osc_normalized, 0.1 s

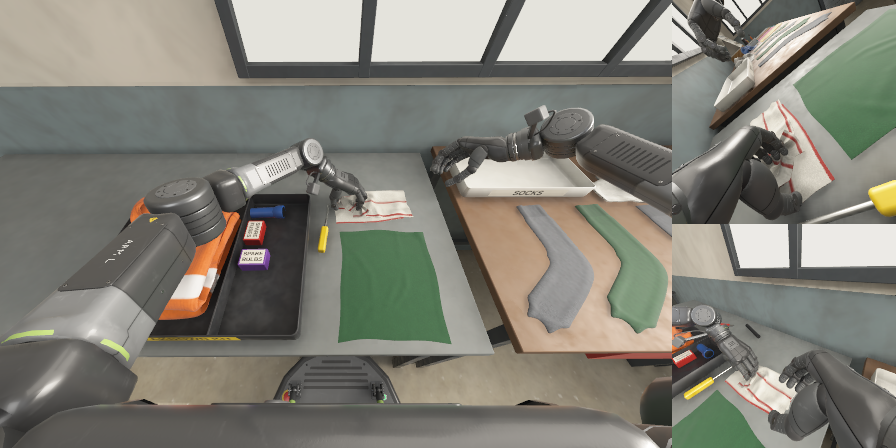R 535 -271 182, -22 60 -77, 94 34 0, 41, tips 15 19 124, 21 75 125, 4 74 125, -13 75 121, -27 77 109. L 572 -37 17, 0 -5 -100, -3 100 -5, 55, tips 15 -12 124, 21 -81 125, 4 -82 125, -13 -82 122, -28 -85 109. Base. Head 0 50. Camera 95 -2 560, 60 0 -80, 0 -100 0

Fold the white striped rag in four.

[0.000, 0.000, 0.000, 0.000, 0.000, 0.000, 0.15, 0.000, 0.000, 0.000, 0.000, 0.000, 0.000, 0.000, 0.000, 0.000, 0.000, 0.000, 0.000, 0.000, 0.000, 0.000, -0.003, -0.002, 0.016, 0.008, 0.001, 0.000, -0.15, 0.000, 0.000, 0.000, 0.000, 0.000, 0.000, 0.000, 0.000, 0.000, 0.000, 0.000, 0.000, 0.000, 0.000, 0.000, 0.000, 0.000, 0.000, 0.000, 0.000]
